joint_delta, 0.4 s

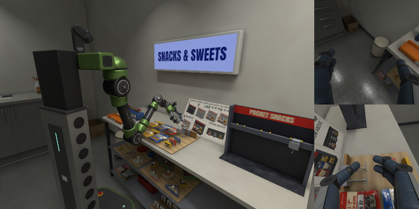R joints 11 10 124 -43 -86 154, 461 -476 159, -25 -72 -65, -94 34 -2, 28, tips 0 -23 145, 12 22 147, -12 22 146. L joints 75 -9 142 71 -108 64, 340 499 160, 71 41 -58, 50 -87 0, 126, tips 0 75 145, 12 -74 147, -12 -74 147. Torso joints 517. Base. Camera -598 -844 591, 85 45 -26, 47 -88 -1

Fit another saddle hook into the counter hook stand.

R504461449497567561499t500500500i500500500m500500500 L500500500501500500500 B500500500
